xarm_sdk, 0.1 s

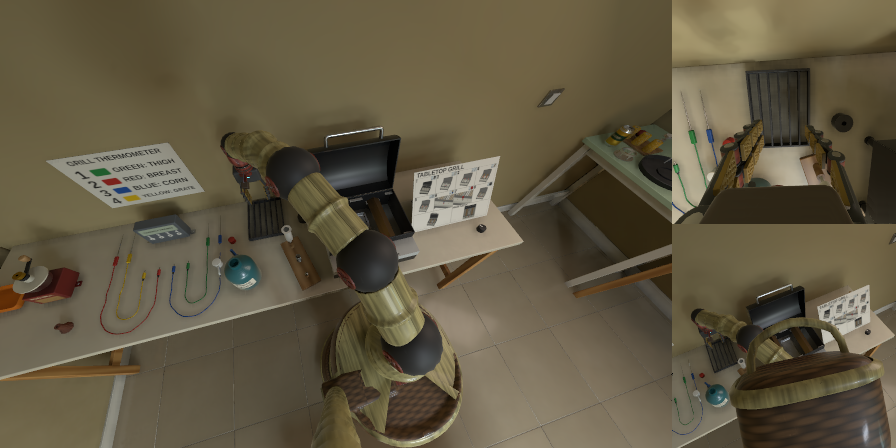R 745 301 178, 1 -1 -100, -9 -100 0, 68. Base. Camera 48 175 952, 50 -17 -85, -31 -95 1
arm.set_servo_cartesian([745.0, 301.2, 178.0, 179.7, -0.7, -5.0])
arm.set_gripper_position(435)
base.move(0.0, 0.0, 0.0)

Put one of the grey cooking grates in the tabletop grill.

arm.set_servo_cartesian([757.7, 314.0, 125.1, 179.8, 0.0, -5.0])
